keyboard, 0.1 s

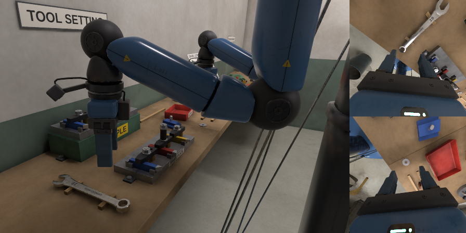R 122 235 951, -3 100 2, -74 -4 67, 60. L -136 235 434, -3 100 1, -10 -1 99, 60. Base. Camera 375, 1 33 94, 100 -3 0

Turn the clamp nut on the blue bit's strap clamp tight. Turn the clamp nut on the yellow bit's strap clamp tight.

esc
